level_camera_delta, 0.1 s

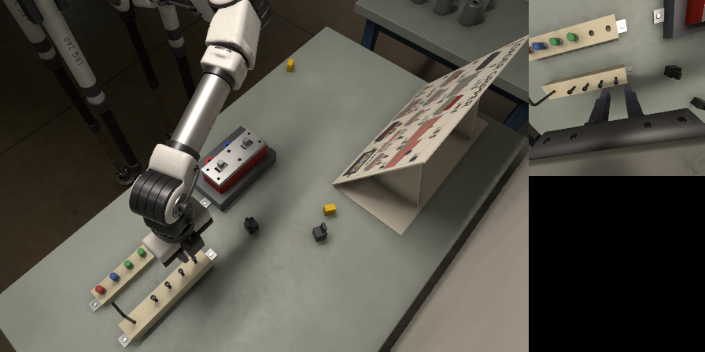R -154 712 251, 1 100 1, 67 -1 74, 26. Base. Camera 823, -1 87 50, 100 2 0

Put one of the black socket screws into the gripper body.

R499516500499500501501
